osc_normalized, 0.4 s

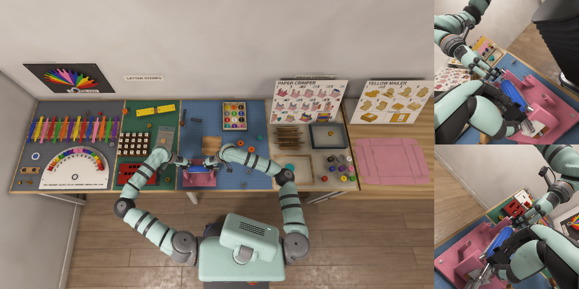R 481 131 150, -2 0 -100, -2 100 0, 18, tips 14 23 104, 21 54 105, 6 54 104. L 482 275 148, -1 0 -100, -3 100 0, 18, tips 12 -22 104, 20 -52 106, 5 -53 105. Base. Camera 111 99 1420, 37 0 -93, 0 -100 0

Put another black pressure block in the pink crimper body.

[0.001, -0.001, -0.048, 0.000, 0.000, 0.000, 0.91, 0.000, 0.000, 0.000, 0.000, 0.000, 0.000, 0.000, 0.000, 0.000, 0.000, 0.001, -0.048, 0.000, 0.000, 0.000, 0.91, 0.000, 0.000, 0.000, 0.000, 0.000, 0.000, 0.000, 0.000, 0.000, 0.000, 0.000, 0.000]
